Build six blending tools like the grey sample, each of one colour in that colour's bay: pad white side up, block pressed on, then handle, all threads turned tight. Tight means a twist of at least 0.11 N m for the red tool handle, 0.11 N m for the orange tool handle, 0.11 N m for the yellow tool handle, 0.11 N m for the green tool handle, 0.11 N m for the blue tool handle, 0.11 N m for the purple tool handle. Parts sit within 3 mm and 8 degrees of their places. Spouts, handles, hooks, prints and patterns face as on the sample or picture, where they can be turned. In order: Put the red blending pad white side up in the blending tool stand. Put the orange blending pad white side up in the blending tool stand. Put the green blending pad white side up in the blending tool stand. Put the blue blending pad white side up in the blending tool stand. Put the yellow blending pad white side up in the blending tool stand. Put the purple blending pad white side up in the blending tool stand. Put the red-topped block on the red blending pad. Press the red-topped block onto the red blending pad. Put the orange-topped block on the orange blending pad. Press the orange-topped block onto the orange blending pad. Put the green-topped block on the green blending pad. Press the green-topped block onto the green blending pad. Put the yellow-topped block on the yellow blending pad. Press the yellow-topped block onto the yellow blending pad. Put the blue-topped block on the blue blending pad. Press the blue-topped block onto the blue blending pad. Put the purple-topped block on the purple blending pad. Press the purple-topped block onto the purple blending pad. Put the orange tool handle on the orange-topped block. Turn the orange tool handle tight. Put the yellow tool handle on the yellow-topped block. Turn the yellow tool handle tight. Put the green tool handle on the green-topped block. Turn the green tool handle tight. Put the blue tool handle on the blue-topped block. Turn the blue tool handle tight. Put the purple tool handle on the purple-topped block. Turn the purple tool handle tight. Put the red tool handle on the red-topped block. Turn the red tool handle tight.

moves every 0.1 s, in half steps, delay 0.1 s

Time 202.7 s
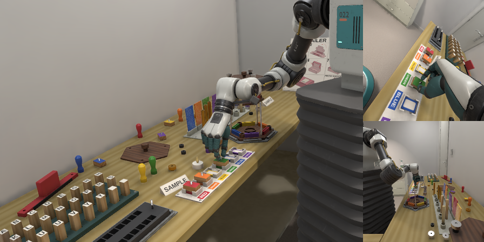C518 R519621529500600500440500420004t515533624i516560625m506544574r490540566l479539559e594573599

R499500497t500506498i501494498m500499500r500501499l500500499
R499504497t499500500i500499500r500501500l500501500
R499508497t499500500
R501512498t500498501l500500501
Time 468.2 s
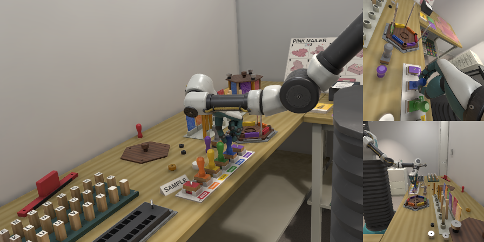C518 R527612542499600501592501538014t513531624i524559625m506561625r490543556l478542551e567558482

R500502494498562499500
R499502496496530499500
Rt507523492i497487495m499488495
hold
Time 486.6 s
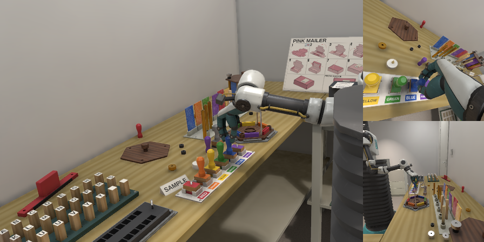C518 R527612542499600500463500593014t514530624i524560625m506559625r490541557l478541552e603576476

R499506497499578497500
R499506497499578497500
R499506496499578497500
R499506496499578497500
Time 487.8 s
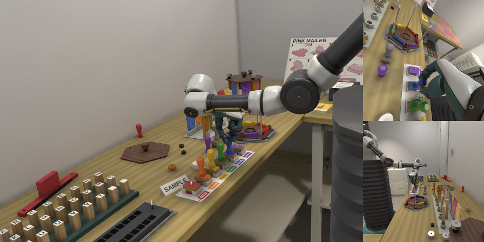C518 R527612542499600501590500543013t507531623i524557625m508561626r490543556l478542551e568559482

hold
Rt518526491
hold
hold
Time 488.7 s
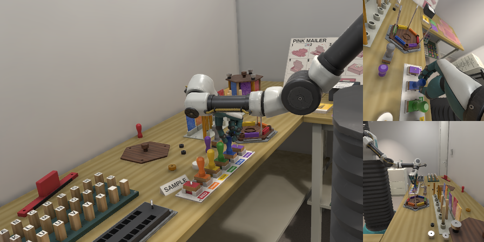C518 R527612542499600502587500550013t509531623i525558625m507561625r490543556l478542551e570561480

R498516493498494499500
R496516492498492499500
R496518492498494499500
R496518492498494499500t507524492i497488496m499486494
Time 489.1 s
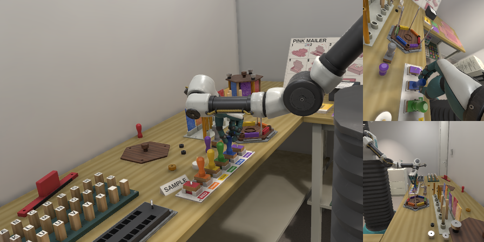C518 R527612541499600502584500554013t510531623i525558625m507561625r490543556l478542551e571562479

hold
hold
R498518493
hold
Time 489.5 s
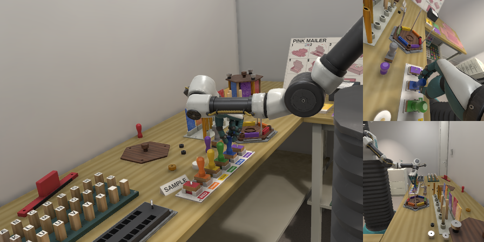C518 R527612542499600502583499555013t509531623i525558625m507561625r490543556l478542551e571562479

R498516493t505513497i498493498m499492497
R498510493t500501500i500499500m500499500
R498506493t500498500i500502500m500502500
R500504494t500496500i500504500m500504500
R500500494t502491500i500512500m500509500r500499502l500499501
R499494496t505487501i500516500m500513500r500499504l500499504
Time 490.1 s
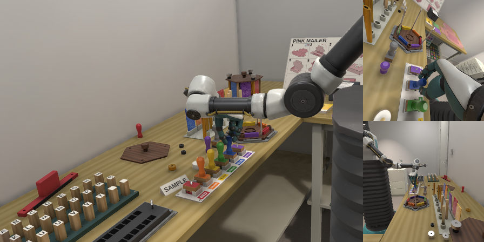C518 R527613541499600501583500555023t509526623i525564625m507566626r490542556l478541551e571563479

R501486496499496502500t505493501i499512500m500509500l500499503
R503476497499488502500i499504500m499503500r500499506l501499505
R503468497500480500500t502501500
R501460498500476500500r500499505l500500503
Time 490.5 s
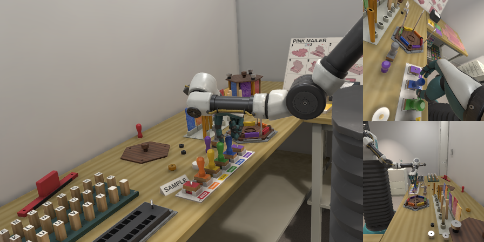C518 R527610541499600501580501560040t513519624i524575626m506575626r490541562l478540556e572564479

R501462498500474500500r500500502l500500502
R501468498500472500500t501500500r500500502l500500502
R501478498500478500500
R501488496500488500500
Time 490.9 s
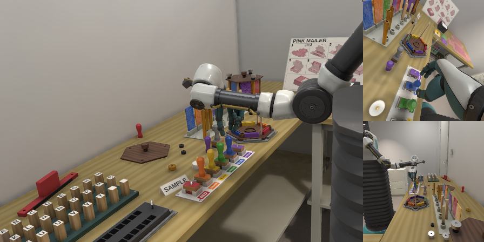C518 R527603541499600500566501575039t515520624i524574626m506574626r490541566l478540559e577567477

R501494498l501499501
hold
hold
R500474500502496501500
R499452502502486501500
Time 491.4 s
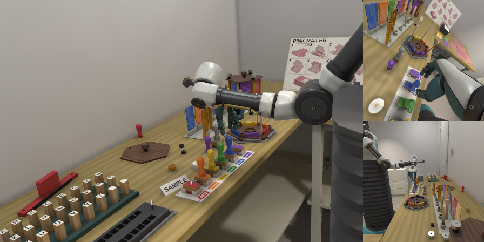C518 R527603541499600500565501576039t515520624i524574626m506574626r490540566l479539560e577567477

R492454510500464500500
R487474519500442500500
R482490526500430500500
R482500527502426501500
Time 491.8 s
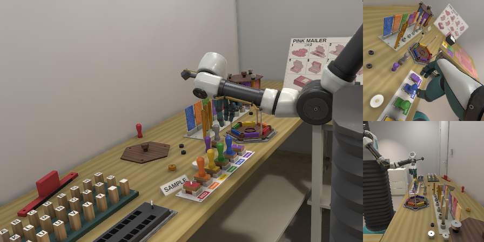C518 R525595545499600500539501592039t515520624i524574626m506574626r490540566l479539560e581569478

R482504526502426501500
R481506523502426501500
R480506525502426501500
R483508524500428500500
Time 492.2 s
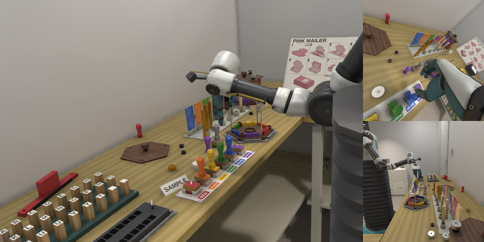C518 R521597550499600500486500599039t515520624i524574626m506574626r490540566l479539560e590571484

R482508526500426500500
R482508526500426500500
R482508526502426501500
R480508525499428502500
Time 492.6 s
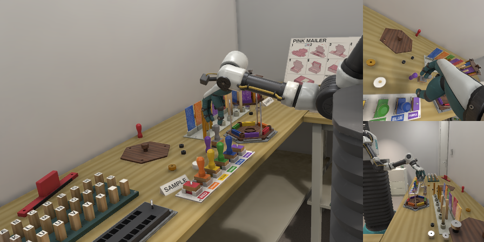C518 R517599556500600500437500578039t515520624i524574626m506574626r490540566l479539560e597568494

R480510525499428502500
R480514525499428502500
R483522524499428502500
R483530524500432500500
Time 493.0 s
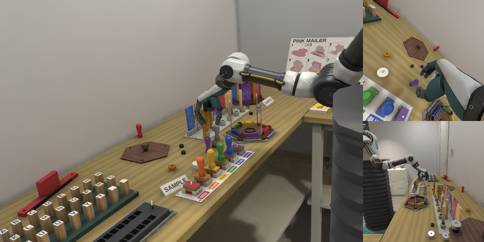C518 R513603562500600500407500536039t515520624i524574626m506574626r490540566l479539560e595560504

R488538515500454500500
R496540505499478502500
R501528496
R501510496
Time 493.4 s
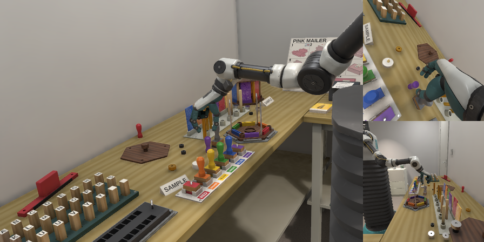C518 R511612565500600499400500509039t515520624i524574626m506574626r490540566l479539560e589556507

R501500496502500501500
hold
hold
hold
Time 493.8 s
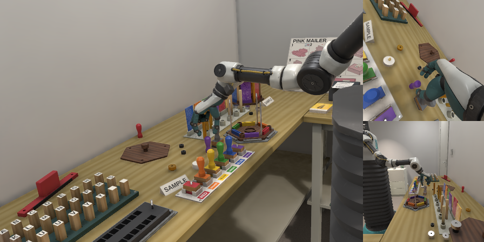C518 R511613565499600500400499508039t515520624i524574626m506574626r490540566l479539560e589556507

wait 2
R503494497
hold
R503494497
hold
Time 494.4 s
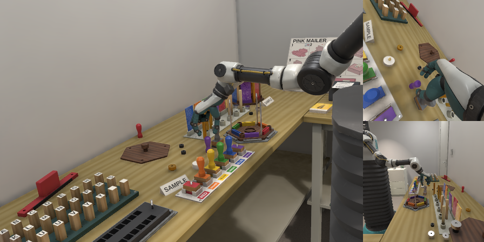C518 R511612565499600500400500509039t515520624i524574626m506574626r490540566l479539560e589556507

hold
R501512498
R501528498501500498500
R501536498
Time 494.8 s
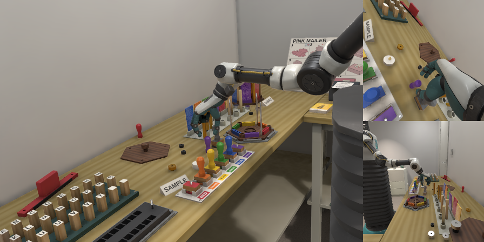C518 R511616565500600500400500509039t515520624i524574626m506574626r490540566l479539560e588555506

R501530498
R501518496
hold
hold
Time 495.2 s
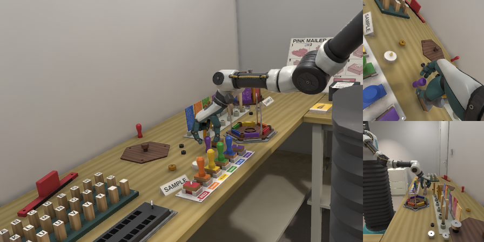C518 R511620565500600500400500508039t515520624i524574626m506574626r490540566l479539560e586555506

hold
Rt500505500i500494500m500495500
hold
Ri500494500m500494500
Rt500504500i500494500m500494500
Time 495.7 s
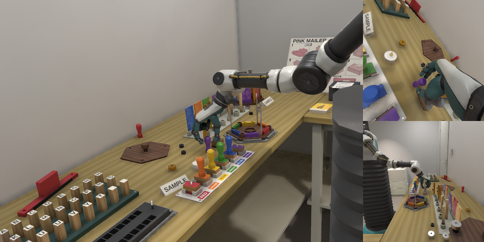C518 R511620565500600500400500509030t515524624i524569626m506570626r490540566l479539560e586555506

Ri500494500m500494500
Rt500504500i500494500m500494500
Rt500504500i500494500m500494500
Rt500504500i500494500m500494500
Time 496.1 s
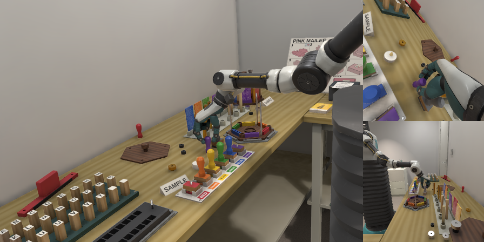C518 R511620565500600500400500509020t515527624i524562626m506562626r490540566l479539560e586555506

Rt500499500m500499500
Rt501510497i499495498m500496497r500500499l500500499
Rt502520493i498492496m500492495r500500497l500500497
Rt502524492i498491496m500490495
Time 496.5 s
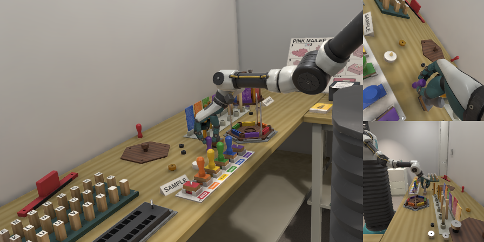C518 R511620565500600500400500509016t515528624i524559626m506560625r490540565l479539559e586555506

Rt502518495i498492497m500492497r500500497l501500497
Rr500500497l501501497
Rt502518495i498491497
Rm499491496r500500497l500500498
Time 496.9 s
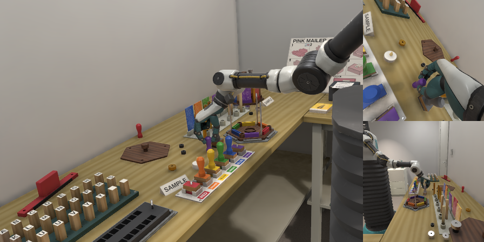C518 R511620565500600500400500509015t515529624i524559625m507560625r490540562l479539556e586555506

Rt502519494r500500497l500500498
R501492496i497490497m499490496l500500498
R503470497500496500500t502520493i497489496r499501498l500501498
R508448494500488500500r499501498
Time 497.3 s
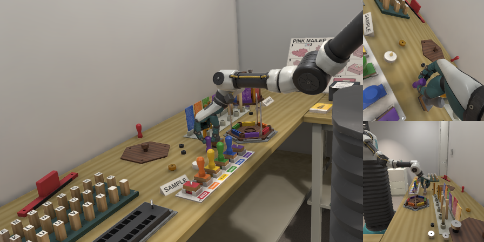C518 R511619565500600500400500508015t515530624i524559626m506560625r490540558l479540552e586555506

R524440487500466500500m500490495l500501499
R540448478500442500500t502521493r500501499l500501499
R546456478500430500500t502523492i498487495m500489495
R547462476500426500500r500501499l500501499
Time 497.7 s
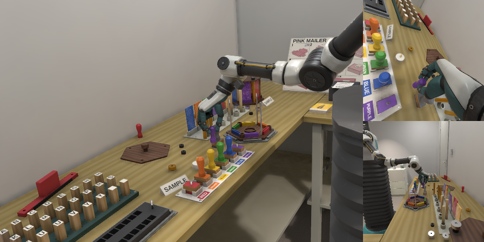C518 R518608562501600501404501473015t515530624i524559626m506560625r490542557l478541551e592553511

R547468476498428499500r500501499
R547472474498426499500
R547474474497426501500
R547478474497428501500
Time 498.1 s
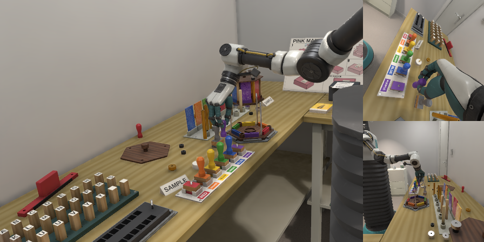C518 R527603557500600501431500428014t515530624i525559625m506560625r490542556l478542551e591548515

R547486476500428500500
R542496477500434500500
R530518481499454497500
R515532488499478497500
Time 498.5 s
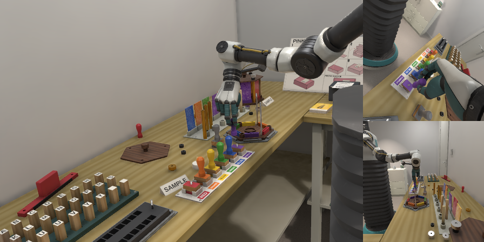C518 R535602554499600501466500406014t515530624i525559625m506560625r490542556l478542551e588546516

R505526493
R501510496
hold
hold
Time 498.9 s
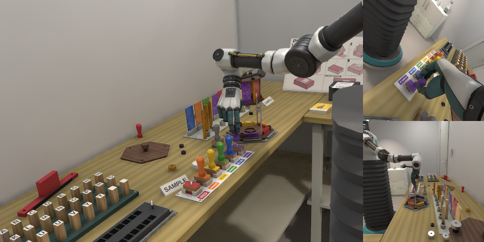C518 R535608554500600500471500404014t515530624i525559625m506560625r490542556l478542551e583544514

hold
R504498495
R504500495
R504502495
R503502497
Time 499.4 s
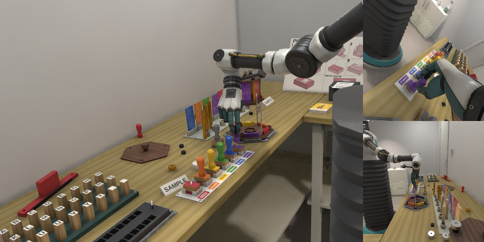C518 R536608553500600500471500404014t515530624i525559625m506560625r490542556l478542551e583545514

R503504497
R501506496
R502506494
R502504494
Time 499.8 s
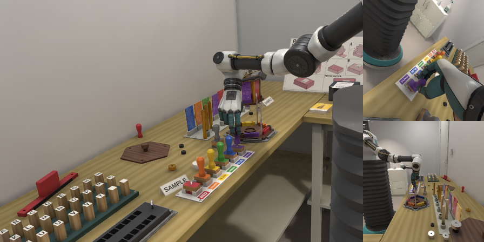C518 R536610553500600500471500404014t515530624i525559625m506560625r490542556l478542551e582544514

R502504494
R501502496
R501500496t503524491r500501500
hold
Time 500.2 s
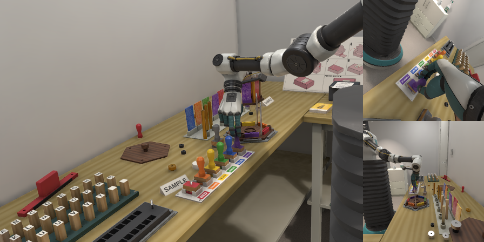C518 R536612553500600500471500404014t515530624i525559625m506560625r490543556l478542551e581543514

hold
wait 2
R504496495
hold
hold
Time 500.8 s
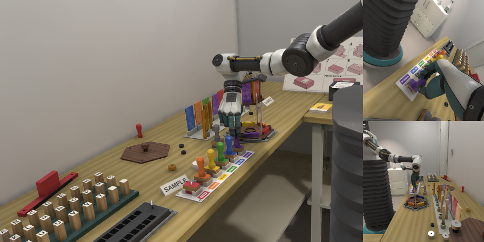C518 R536612553500600500471500404014t515530624i525559625m506560625r490543556l478542551e581543514

hold
R503498497502526501500
R501498496502552501500
R506496496500564500500
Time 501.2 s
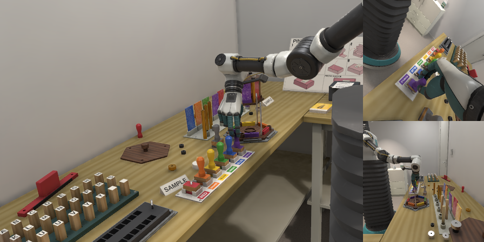C518 R536612553500600501455501411014t515530624i525559625m506560625r490543556l478542551e590549514

R503498497500574500500
R501498496500588500500
R501498496499594502500
R501498496499592502500
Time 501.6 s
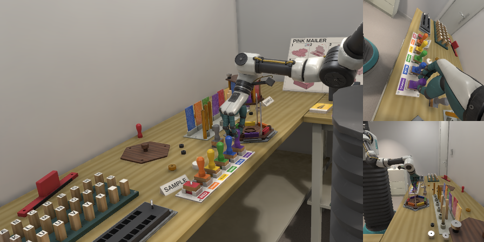C518 R536612553501600500417501445014t515530624i525559625m506560625r490543556l478542551e607555514

R501498496500588500500
R499498496502588501500
R499498497502588501500
R499498497502590501500
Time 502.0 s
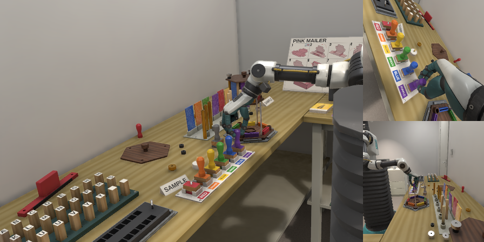C518 R536612553501600500401501512014t515530624i525559625m506560625r490543556l478542551e626561507

R499498497500594500500
R499498497500598500500
R500498500503602499500
R500498500503608499500t505524491i497487494
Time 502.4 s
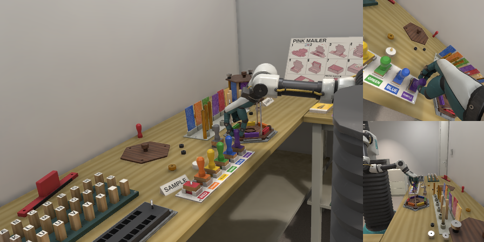C518 R536612553500600499432501573014t515530624i525559625m506560625r490543556l478542551e621570494

R501498498501612498500
R499498497501612498500
R499498497501612498500
R498498499501612498500
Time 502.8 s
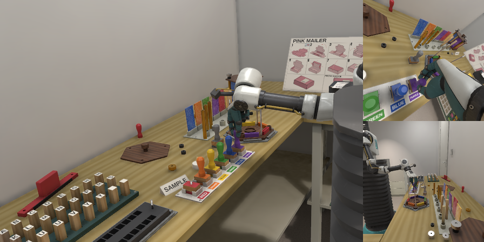C518 R536612553499600499494501600014t516530624i525559625m506560625r490543556l478542551e607574485

R501498498501610498500
R501496498501608498500
R501496498501612498500
R501496498501610498500
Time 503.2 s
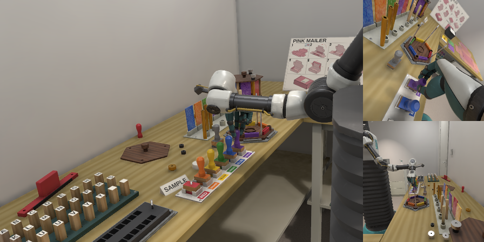C518 R536612554499600500574501567014t516530624i525559625m506560625r490543556l478542551e580565486

R501496496501602498500
R503496497500592500500
R503496497500564500500
R503496497500528500500
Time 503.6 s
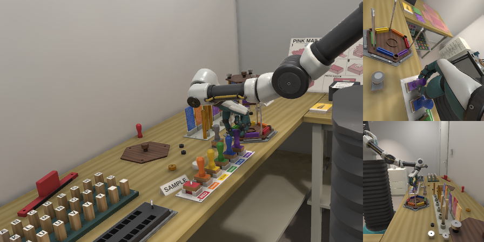C518 R536612554500600500600500510014t516530624i525559625m506560625r490543556l478542551e566550494

R503496497500506500500
hold
hold
R501496498500502500500t503521493i497488496m500490496
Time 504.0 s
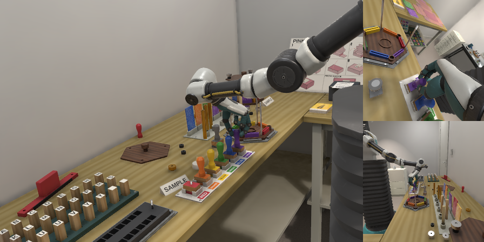C518 R536612554500600500600500507014t516530624i525559625m506560625r490543556l478542551e565549494

R501496498500498500500t501510497i498495498m500496498
R501496498500468500500t500499500i500501500m500501500
R501496496500434500500t500497500i500502500m500502500
R502496494500412500500t500496500i501504500m500504500
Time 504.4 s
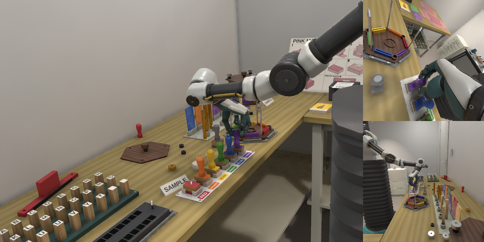C518 R536612554500600499596500528018t516528624i525561625m506561625r490543556l478542551e570555491

R503496497502398501500t499493500i500509500m500510500r500499502l500499501
R501496496502388501500r500500504l501498505
R501498496500386500500t499498500i499506500m500505500r500499503l500498504
R501496498500386500500i499502500r500498506l500500504
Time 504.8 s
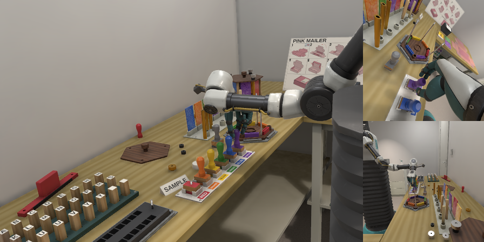C518 R536612553500600499549501587033t515522624i525570625m506571625r490543559l478540554e589570484

R501496498500386500500l500499504
R501496498500386500500r499500503l501499504
R501496498499386502500r500500502
R501496498499388502500r500500502l500500502
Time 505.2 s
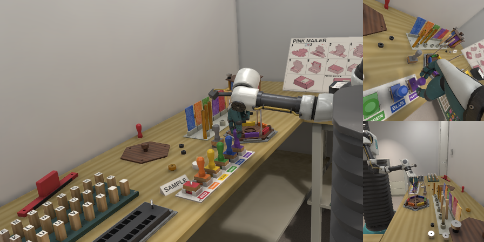C518 R536612553501600500469501595032t515523624i524570625m506571625r490541564l479539558e611574487

R499498497499390502500l500500501
R499498497499394502500
R499496497499402502500
R500496500497408501500
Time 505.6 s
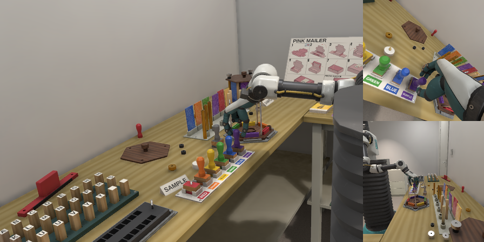C518 R536612553501600501412500547032t515523624i524570625m506571625r490541565l478539559e626566500

R500496500498412499500
R500496500498414499500
R500496500498412499500
R498496499497410501500
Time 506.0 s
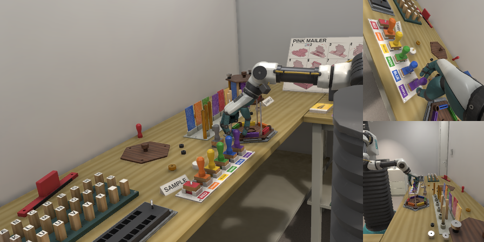C518 R536612553501600501401502485032t515523624i524570625m506571625r490541565l478539559e623558511

R498494499497410501500
R498496499498408499500
R498494499500406500500
R498494495499418502500
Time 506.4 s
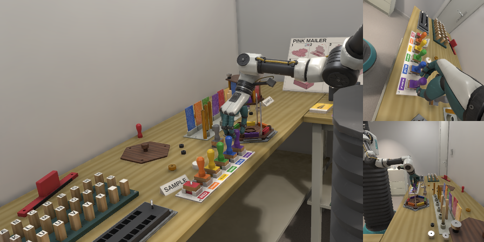C518 R536612554500600501431501427032t515523624i524570625m506571625r490541565l478539559e602553514

R500494494500454500500
hold
hold
hold
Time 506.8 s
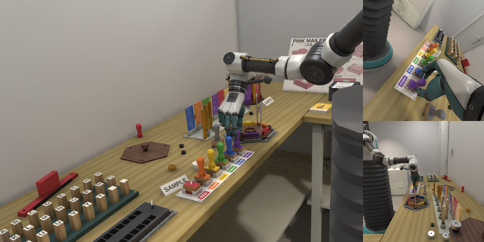C518 R536612553500600501447500415032t515523624i524570625m506571625r490541565l478539559e594551514

hold
hold
R499496497
hold
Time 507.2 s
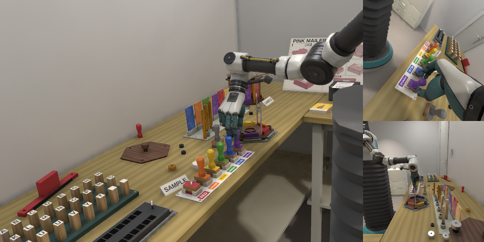C518 R536612553500600501447501415032t515523624i524570625m506571625r490541565l478539559e594550514

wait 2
Rt500504500i500495500m500495500
R501498496500502500500
R501498498500504500500i500495500m500495500
R501496498500504500500t500503500i500495500m500495500
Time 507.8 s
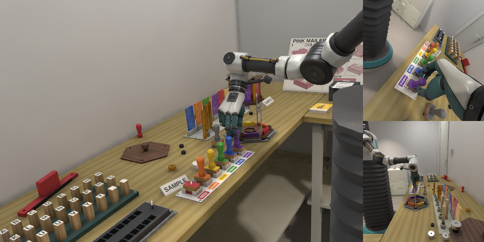C518 R535612554500600501446500416025t515526624i524566625m506566625r490541565l478539559e594551514

R501496496500516500500t500503500i500495500m500495500
R503496497500544500500t500503500i500495500m500495500
R505496498500568500500t500499500i500495500m500495500
R503498497500578500500t501503499i499498499m500498499
